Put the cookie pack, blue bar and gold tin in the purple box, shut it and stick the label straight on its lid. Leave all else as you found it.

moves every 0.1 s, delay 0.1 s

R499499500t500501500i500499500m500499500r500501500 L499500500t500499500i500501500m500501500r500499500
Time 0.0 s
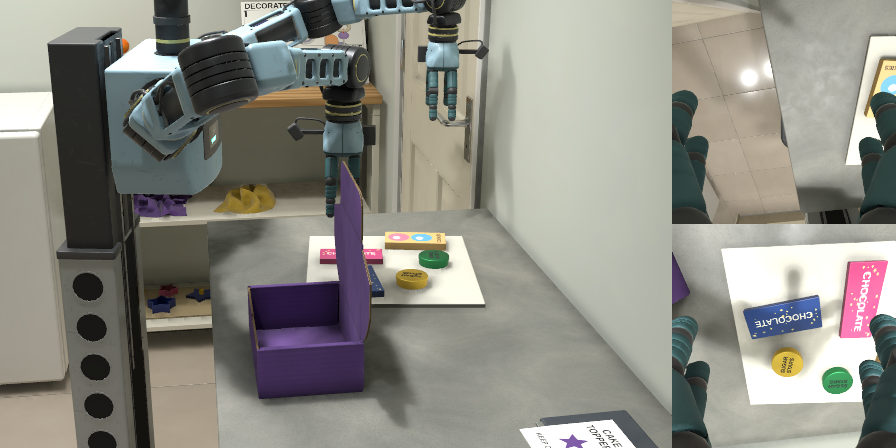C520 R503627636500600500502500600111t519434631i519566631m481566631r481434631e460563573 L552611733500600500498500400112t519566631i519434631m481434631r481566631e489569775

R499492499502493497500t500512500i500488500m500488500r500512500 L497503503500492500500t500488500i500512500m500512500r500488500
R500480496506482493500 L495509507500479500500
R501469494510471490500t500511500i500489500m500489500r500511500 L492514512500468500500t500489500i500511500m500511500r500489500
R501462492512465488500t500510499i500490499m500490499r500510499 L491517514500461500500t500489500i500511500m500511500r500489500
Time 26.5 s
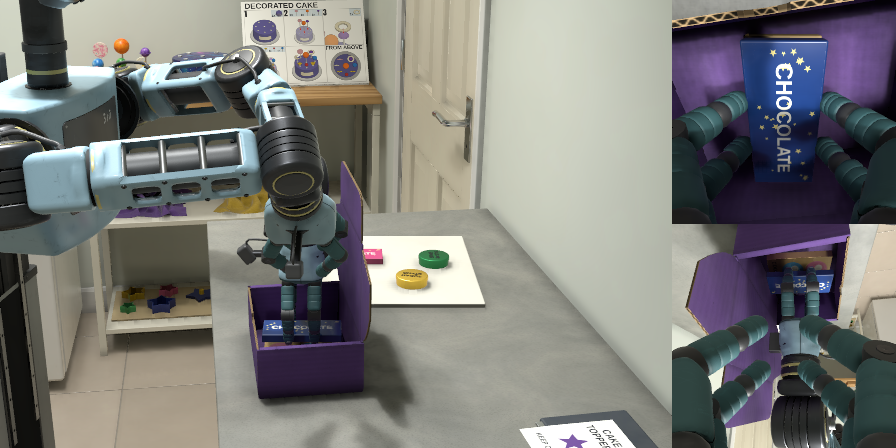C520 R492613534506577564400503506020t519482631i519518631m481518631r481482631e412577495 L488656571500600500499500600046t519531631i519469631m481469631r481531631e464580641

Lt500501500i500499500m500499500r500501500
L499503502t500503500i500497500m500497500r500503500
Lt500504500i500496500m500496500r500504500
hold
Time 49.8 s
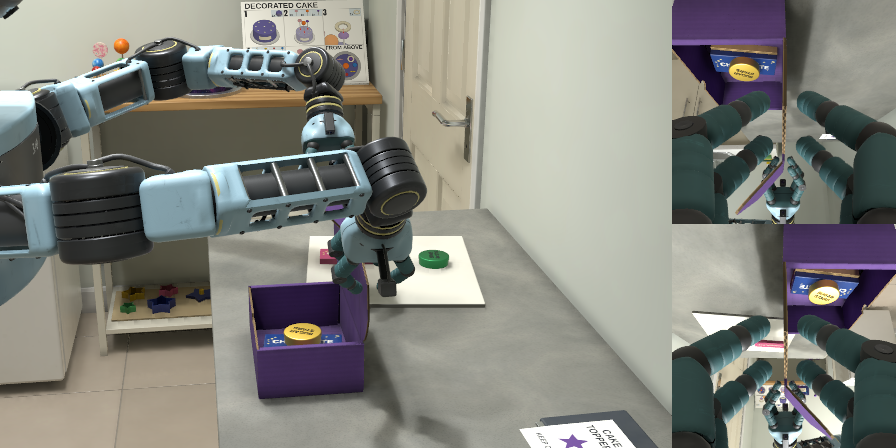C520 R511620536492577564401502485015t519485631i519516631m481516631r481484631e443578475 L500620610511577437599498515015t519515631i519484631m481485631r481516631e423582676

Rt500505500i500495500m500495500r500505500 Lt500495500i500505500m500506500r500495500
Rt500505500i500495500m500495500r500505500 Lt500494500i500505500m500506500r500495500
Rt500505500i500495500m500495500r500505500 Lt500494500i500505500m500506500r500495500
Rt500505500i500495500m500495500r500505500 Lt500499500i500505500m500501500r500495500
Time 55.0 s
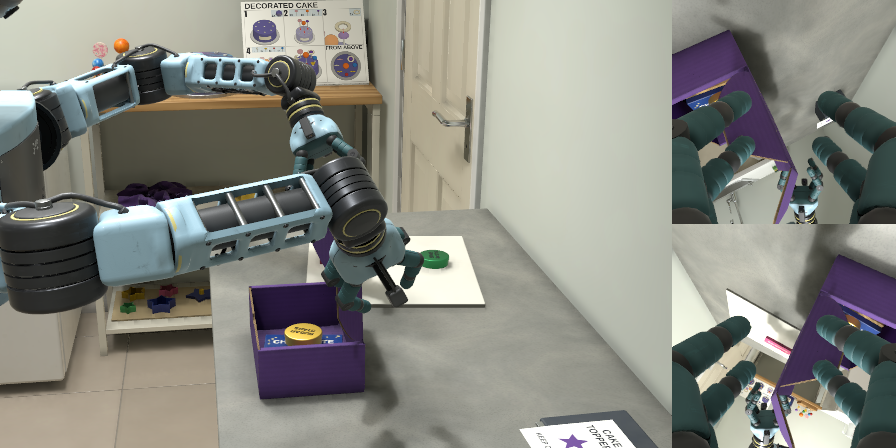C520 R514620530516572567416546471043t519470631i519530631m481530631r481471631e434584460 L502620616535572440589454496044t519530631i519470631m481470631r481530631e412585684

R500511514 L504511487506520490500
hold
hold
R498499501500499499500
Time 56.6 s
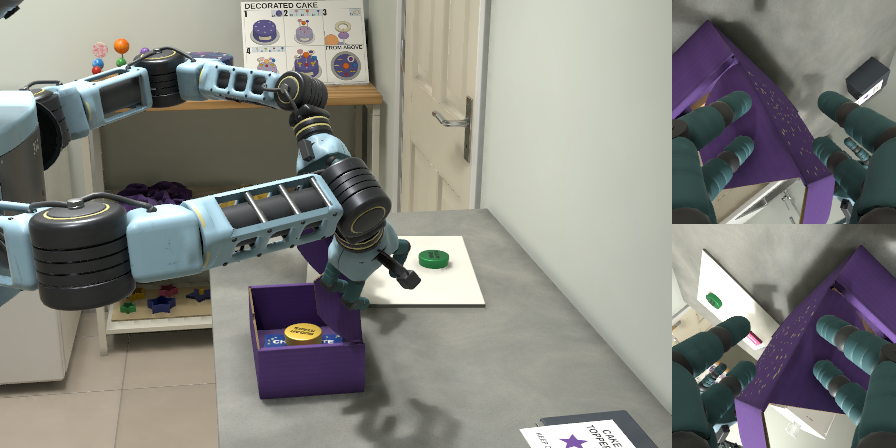C520 R511624544510573568431555452043t519470631i519530631m481531631r481471631e439586467 L502624603529573438580446474044t519530631i519470631m481469631r481530631e421585679

R477503506 L479503490500500498500
R475505501500500498500 L476506493m500501500
R473507498501500498500m500499501 L474508495500499497500
R474509498501500498500 L474510495m500501500
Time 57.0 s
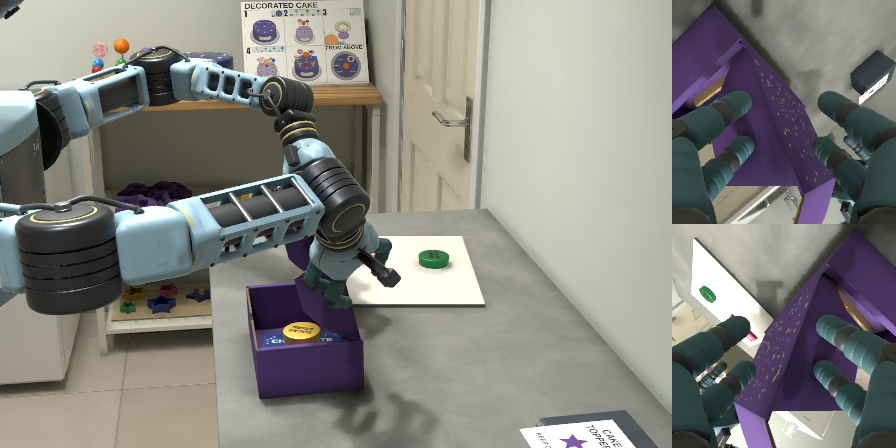C520 R505625546511573568432555452043t519470631i519530631m481530631r481471631e437585464 L496625599530573438579444473044t519530631i519470631m481469631r481530631e419585680

R475511497501500498500 L475511496500500497500m500501500
R476513497500500498500 L477513496
R477515497500500497500 L478515496501500497500m500501500
R478516497500500497500 L479517497
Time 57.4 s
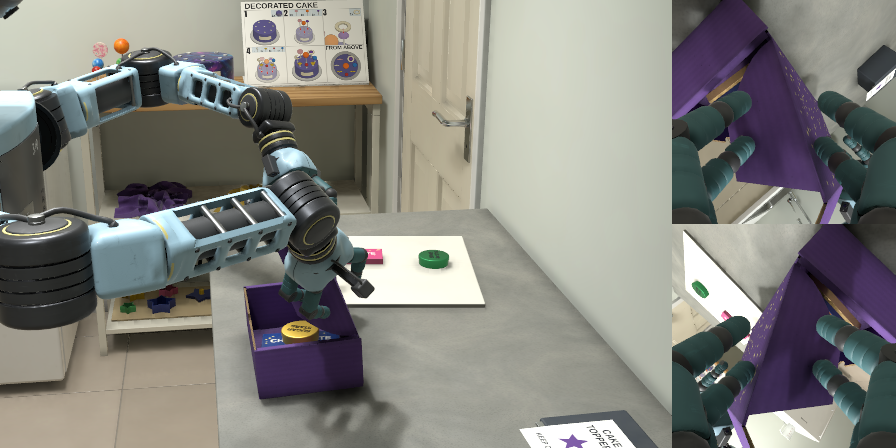C520 R498629545513572568434558452043t519470631i519530631m481530631r481470631e432587458 L489629598533572439577442474044t519530631i519470631m481470631r481531631e414586683

R479518497501500497500 L479518497501500497500
R481519498501500497500e489505490 L481520497500500497500
R482521498501500497500e490503492 L483521497500500497500r500498500
R484522499m500500499e492505493 L486521498500500497500r500497500
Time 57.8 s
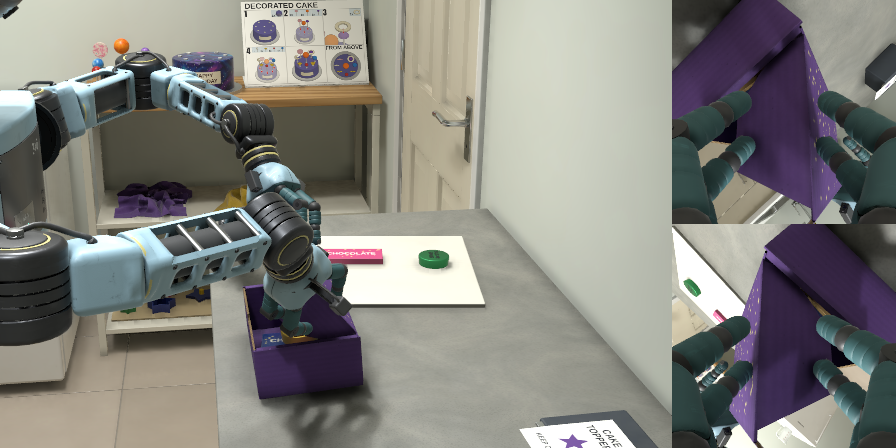C520 R492634544516571569436560453043t519470631i519530631m481530632r481469631e428588454 L483635597535571439575440474044t519530631i519470631m481470631r481532631e411588686

R486522499500500497500e493507494 L488520498
R490516499m500499499r500502500e495504496 L492514499r500496500
Rr500503500e498504498 Lr500496499
Lr500496499
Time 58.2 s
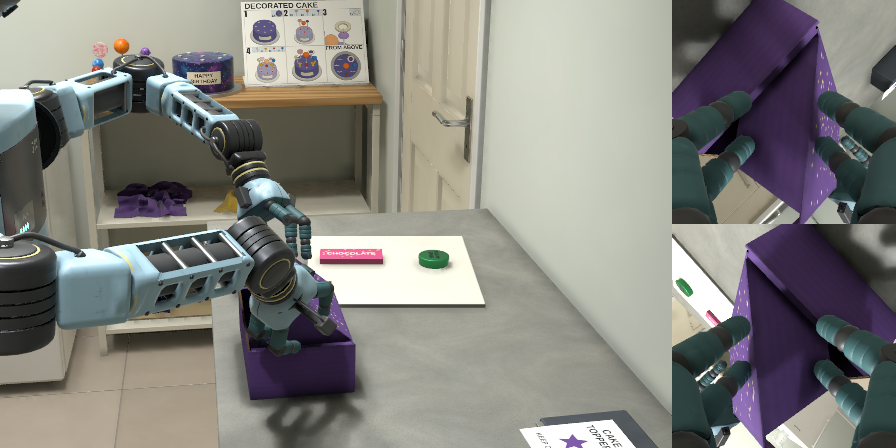C520 R488640543518570569437562453043t519470631i519530631m481531631r481468631e425590452 L480640597537570439574438473044t519530631i519470631m481470631r481531631e409590687

Rr500504500
Rr500505500
Rm500498500 Lr500496500
R499498499r500505500
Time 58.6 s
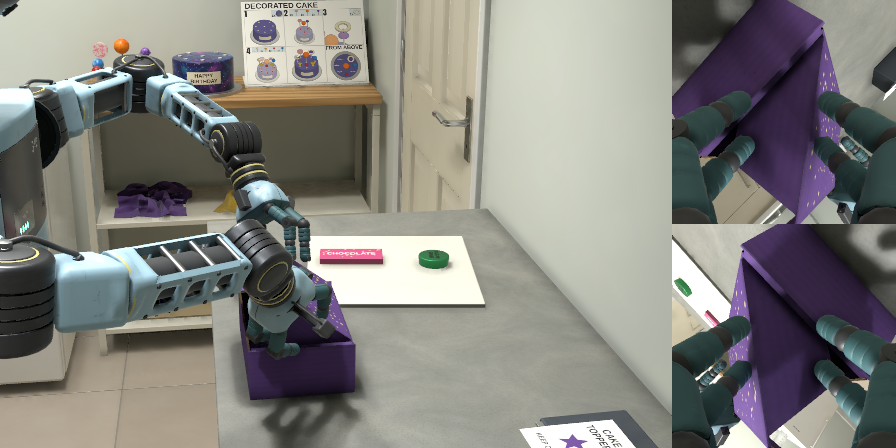C520 R488641543518570569438562453043t519470631i519530631m481531631r481468631e425590451 L480641597537570439574438473044t519530631i519470631m481470631r481530631e409590687

R501490492499502500500r500505500
R502477486497505499500r500506500 Lm500501499
R498456483494513498500
R491439488490521497500r500500499
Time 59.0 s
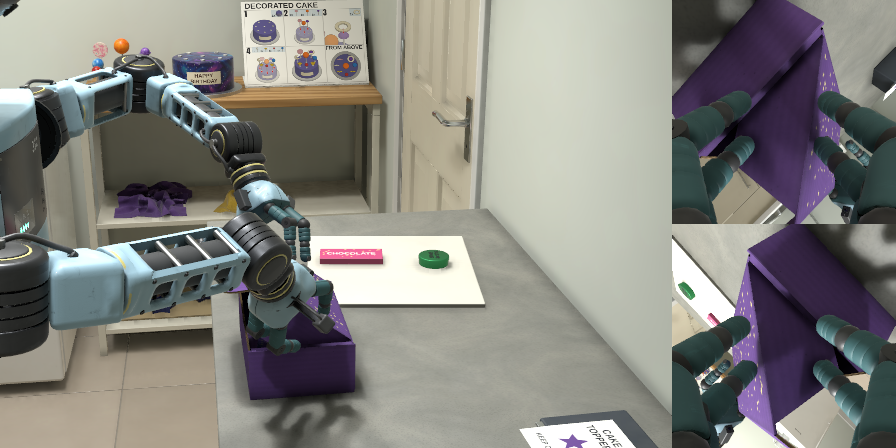C520 R489637541520571567436562454043t519470631i519530631m481530631r481472631e424590450 L480641597537570439574438473044t519530631i519470631m481469631r481530631e409590687

R481437510487527496500m500500501r500497499e495460504 Lm500502500
R471446535486530496500m500501500r500497500
R465464557485532495500 L498500500
R463481570485532495500
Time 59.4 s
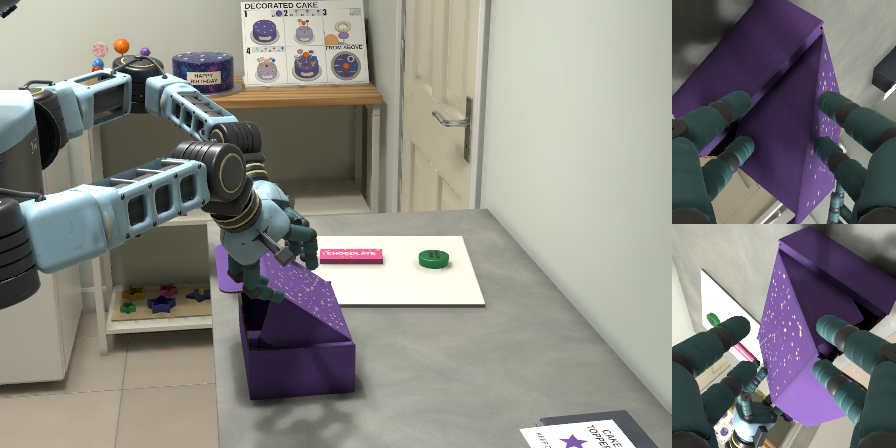C520 R483620544538578549427558464043t519470631i519530631m481530631r481471631e421580450 L480641597537570439574438473044t519530631i519470631m481470631r481530631e409590687

R462492577486532494500r500499500
R463499577487531494500e544443615 L499499501r500496499
R469507563490525495500 L502496505
R477514545493518496500 L507495510501501501500
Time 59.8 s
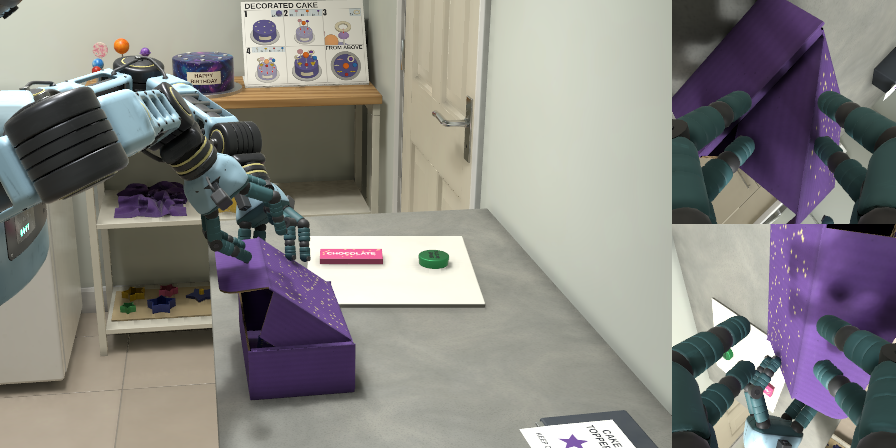C520 R473617566554582520421558480043t519470631i519530631m481530631r481470631e436561475 L480641597537570439574438473044t519530631i519470631m481470631r481530631e409590687

R486514525 L518500512502505511500m500502500r500496499
R493511510 L529508511502509523500m500501500
R497508502 L538516508502513534500m500499500
R499508499 L542520505501516539500r500502500
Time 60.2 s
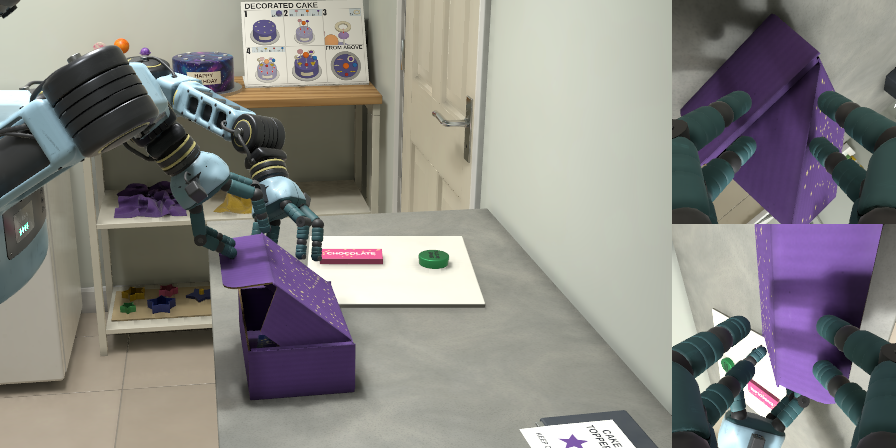C520 R468621575559581510421559487043t519470631i519530631m481530631r481470631e440555495 L485642601523576439580450468044t519530631i519470631m481471631r481527630e413590685

R500511500 L538522503501515537500r500503501
R500515500 L532524501500513532500
R502519500 L519526497500509522500
R504520500i500501501m500501501 L507528495
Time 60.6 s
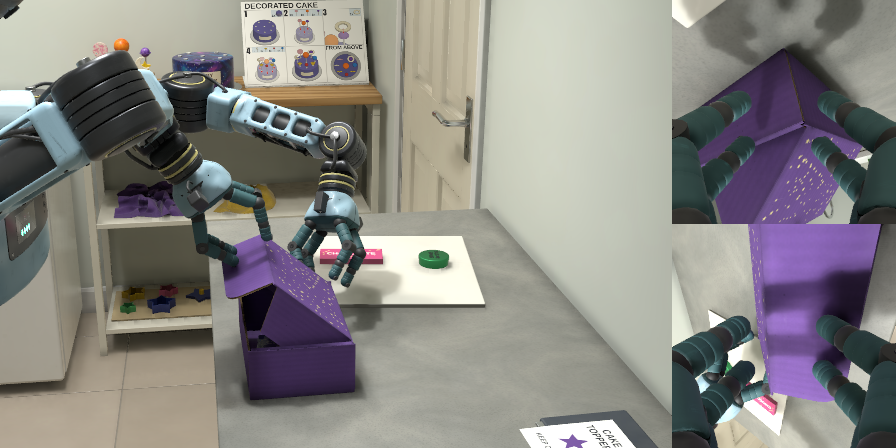C520 R469624575558581510420559487043t519470631i519529631m481529631r481470631e441556497 L497650603483578439587483454044t519530631i519470631m481470631r481529631e433594667

R508519500 L500524495
R511517501 L497517496
R515516502500500500500i500501500
R516515502i500501500
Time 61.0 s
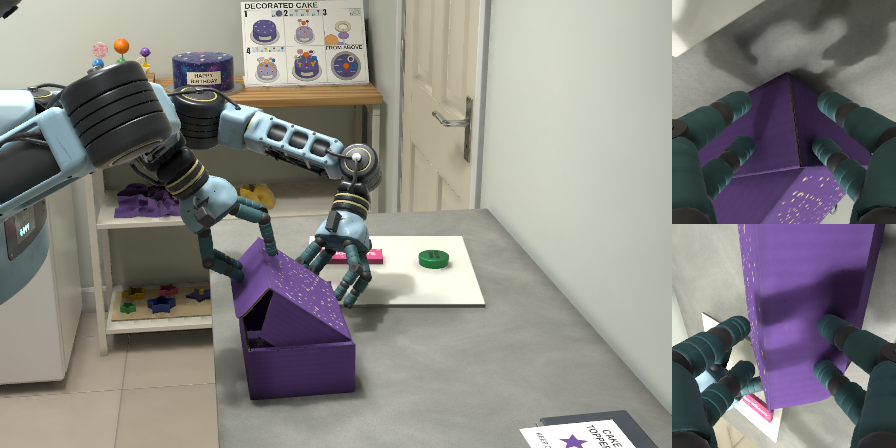C520 R471630575558581510420559487044t519470631i519530631m481530631r481470631e443559498 L497657602476576439587489452044t519530631i519470631m481470631r481530631e439598659

R512511501 L499502499
R507507500
hold
hold
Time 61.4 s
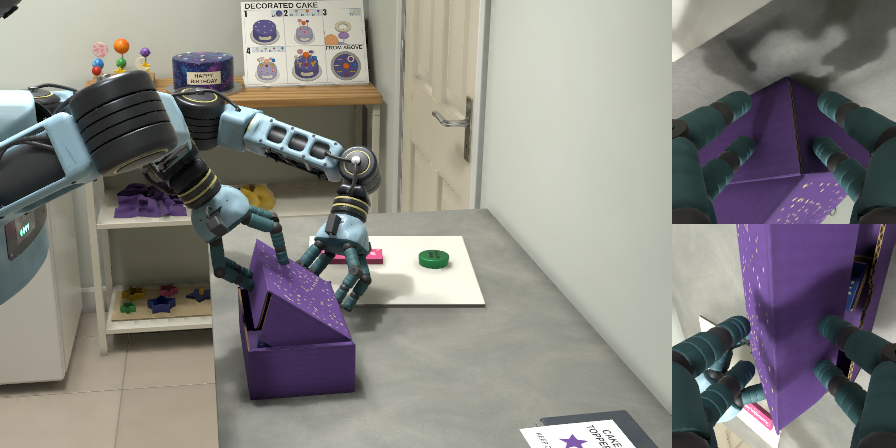C520 R474633576558581510420558487044t519470631i519531631m481531631r481470631e445561499 L497657601476576440587489452044t519530631i519470631m481470631r481530631e439599658

hold
R499506499i500499500m500500499
R497511498
R495515498e502503505
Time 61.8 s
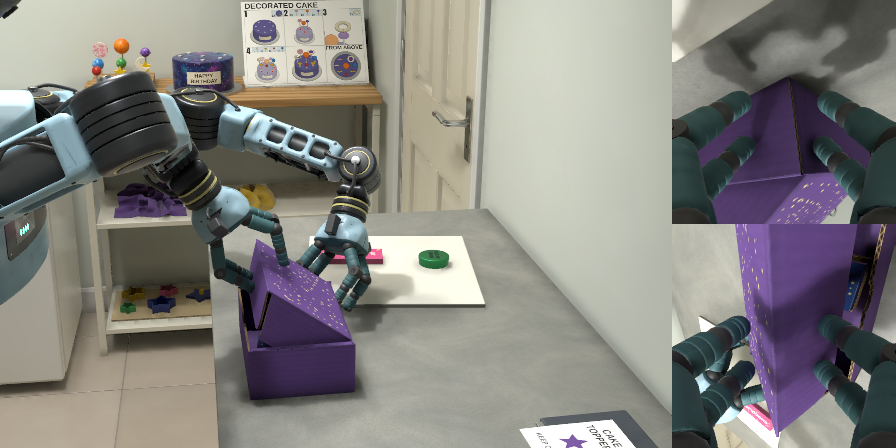C520 R474634576558581510420558487044t519470631i519531631m481531631r481470631e445562499 L497657601476576440587489452044t519530631i519470631m481470631r481530631e439599659

R495517498500500501500m500499500
R496517498499500502500
R497516498499500505500i500499500
R499513499499500509500r500501500
